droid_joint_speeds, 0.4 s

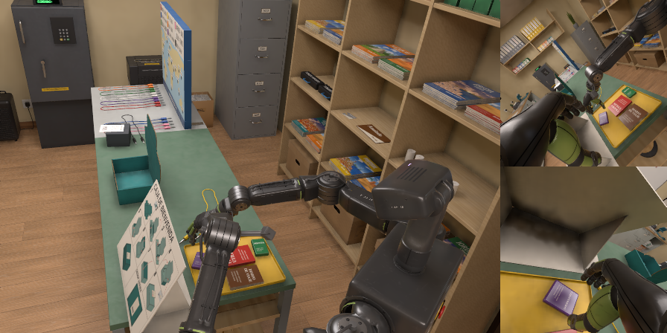R joints 88 13 -97 62 77 -47 24, 645 1 937, 0 0 -100, 86 52 1, 62, tips 15 8 125, 21 85 125, 4 85 125, -12 86 121, -27 85 110. L joints 85 62 -51 121 93 -71 17, 429 163 1173, 17 -19 -97, -69 68 -25, 75, tips 15 -2 124, 21 -92 126, 4 -92 125, -13 -92 122, -27 -92 108. Torso joints 427. Base. Camera -80 778 1899, 50 -69 -52, -78 -62 7

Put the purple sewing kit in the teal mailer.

[-0.07, -0.03, -0.02, -0.04, -0.06, 0.06, 0.03, 0.35, 0.000, 0.000, 0.000, 0.000, 0.000, 0.000, 0.000, 0.000, 0.000, 0.000, 0.000, 0.000, 0.001, -0.003, -0.001, 0.00, 0.00, 0.00, 0.00, 0.00, 0.00, 0.00, 0.22, 0.000, 0.000, 0.000, 0.000, 0.000, 0.000, 0.000, 0.000, 0.000, 0.000, 0.000, 0.000, 0.000, 0.000, 0.000, 0.000, 0.000, 0.000, 0.000]
